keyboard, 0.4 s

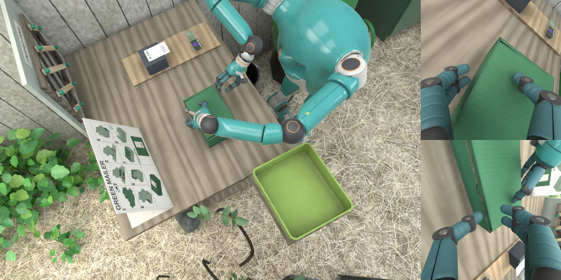R -61 1116 712, -54 79 -30, -75 -61 -25, 30, tips 0 -23 146, 12 24 147, -12 25 147. L -196 1170 630, -36 70 62, 57 -36 74, 72, tips 0 46 145, 12 -43 147, -12 -44 147. Base. Camera 1254, -10 92 39, 99 11 0

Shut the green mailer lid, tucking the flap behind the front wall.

R> a14 r17 w32 k2 e10 l11 x2 L> f7 j1 x1 thumb 0 -1 0
